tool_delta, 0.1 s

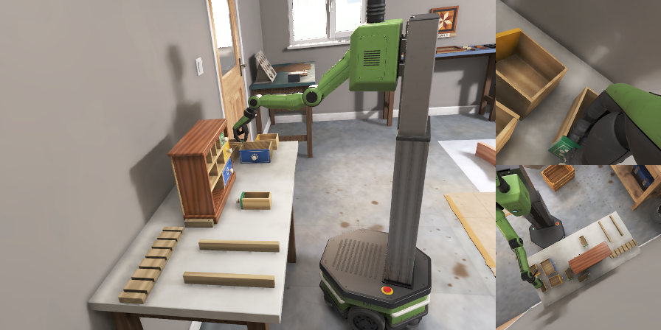R -95 619 1628, 8 100 -2, -98 8 16, 3, tips 15 37 124, 23 55 125, 6 55 125, -10 40 59. Base. Camera 663, -5 42 91, 99 11 0

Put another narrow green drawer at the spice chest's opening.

R500500499500500500497t504524490i498488495m499489495r500500501 B500500500
